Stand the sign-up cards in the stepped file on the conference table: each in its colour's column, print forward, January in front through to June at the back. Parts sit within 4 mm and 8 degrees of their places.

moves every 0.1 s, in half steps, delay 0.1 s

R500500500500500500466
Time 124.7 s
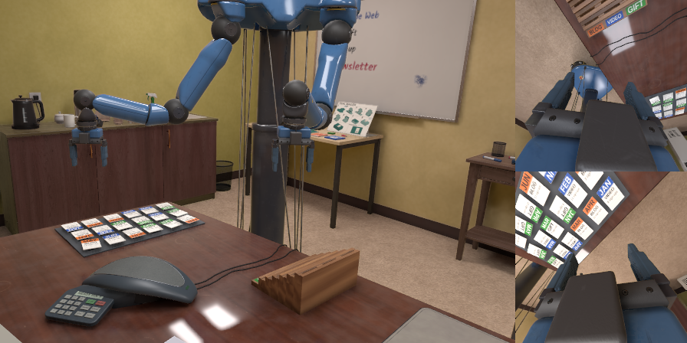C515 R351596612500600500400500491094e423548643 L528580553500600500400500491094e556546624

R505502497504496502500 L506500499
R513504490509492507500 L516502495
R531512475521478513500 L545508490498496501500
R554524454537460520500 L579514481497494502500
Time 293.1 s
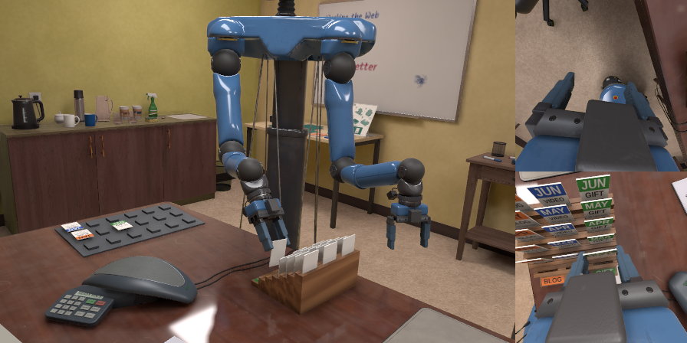C515 R519622502536577447426490434053e480580611 L617632536505599491401504489094e581592611

R500506500
R499502502
hold
hold
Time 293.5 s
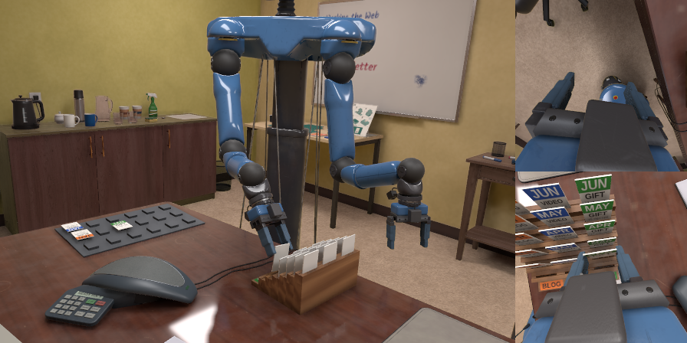C515 R519624502536576447425489434053e480580611 L617632536505599491401504489094e581592611

R500510500
R499520502
R500518503
R502514501502500497500
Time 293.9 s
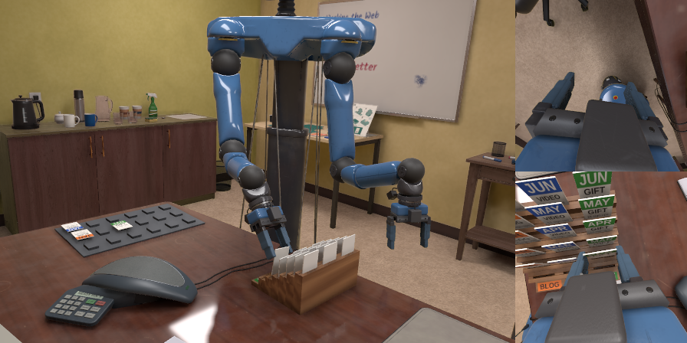C515 R519627502536576447425489434053e480580611 L617632536505599491401504489094e581592611

R498516499506500492500
R495518496509500492500
R497520498509500492500
R497516498506500492500
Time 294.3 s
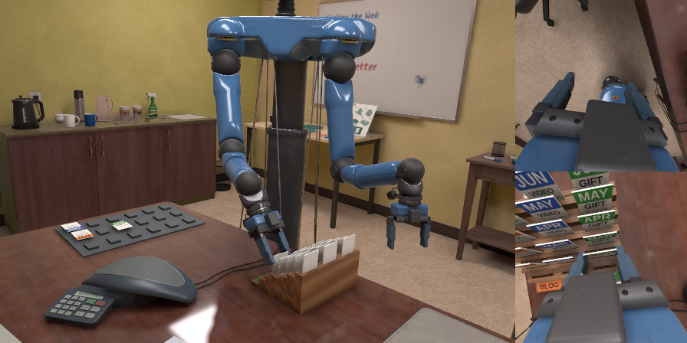C515 R519630501540577451425496434053e479579609 L617632536505599491401504489094e581592611

R497510498
hold
R502500501
hold
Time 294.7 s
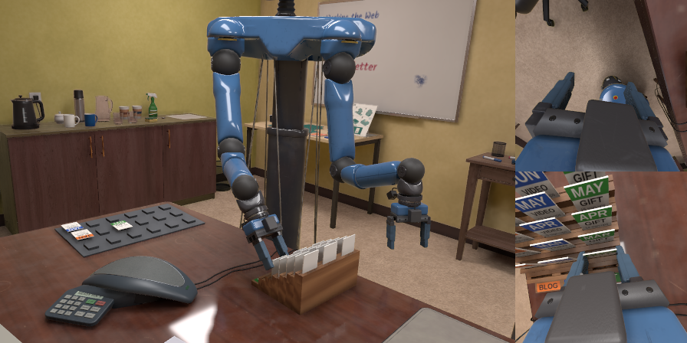C515 R518632501542577452425500434053e479578607 L617632536505599491401504489094e581592611

hold
hold
R499500502500500500510
R499500502500500500508
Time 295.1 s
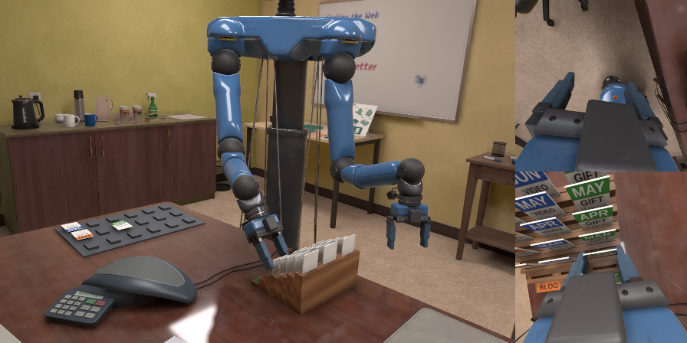C515 R519632501542577452425500434053e479578607 L617632536505599491401504489094e581592611

hold
R500500500
hold
hold
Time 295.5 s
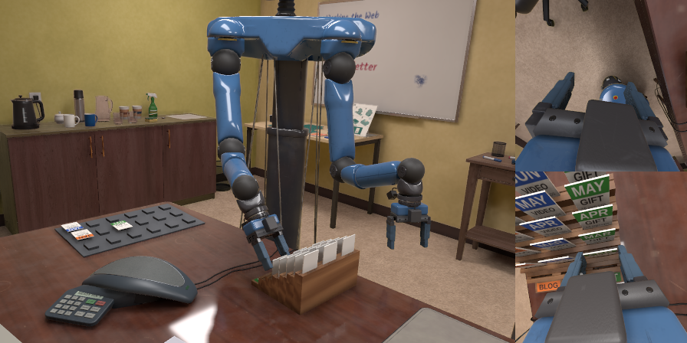C515 R518633501542577452425500434061e479578607 L617632536505599491401504489094e581592611

hold
hold
hold
hold
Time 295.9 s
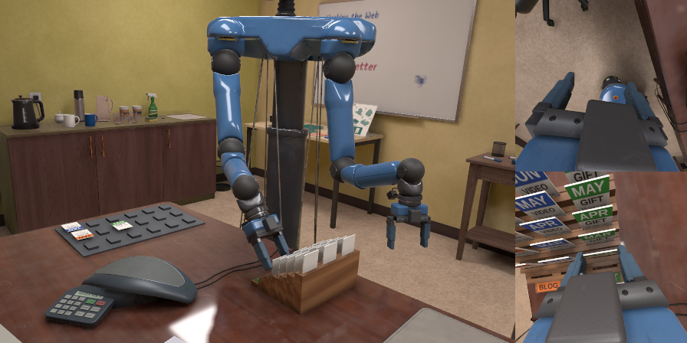C515 R519633501542577452425500434061e479578607 L617632536505599491401504489094e581592611

hold
R494494508
R481488518501504498500
R451482533502518497500
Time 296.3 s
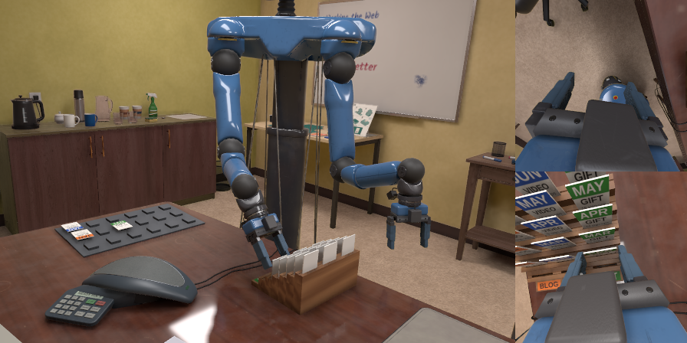C515 R517631503542577452424500435061e478580610 L617632536505599491401504489094e581592611

R421476542504536495500
R400482546507560491500
R388492544510580487500
R378500544510584487500
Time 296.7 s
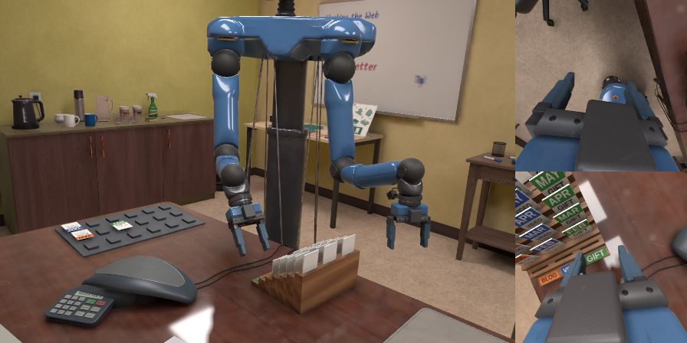C515 R499628511528578443407507464061e474586622 L617632536505599491401504489094e581592611

R374502546510582487500
R372504546510576490500
R373504548509572492500
R372506549507568491500
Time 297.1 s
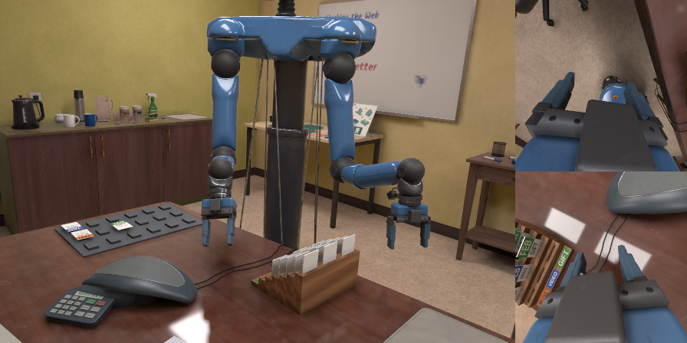C515 R472628521499581441404516523061e470591634 L617632536505599491401504489094e581592611

R373508550507564491500
R373508550509562492500
R373508550509560492500
R375508552508560493500
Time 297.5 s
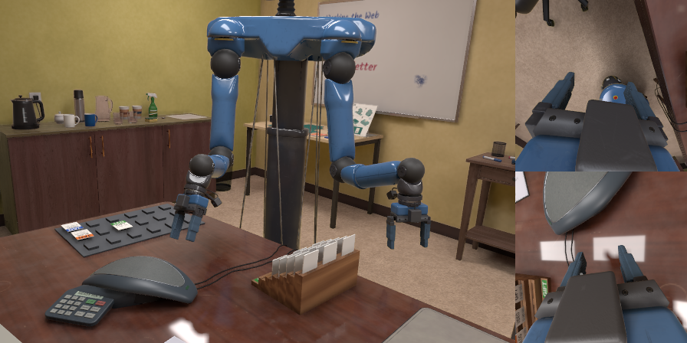C515 R441630534477585453431519570061e466592639 L617632536505599491401504489094e581592611

R375508552508560493500
R377508553507560491500
R377508553507560491500
R378510554509560492500
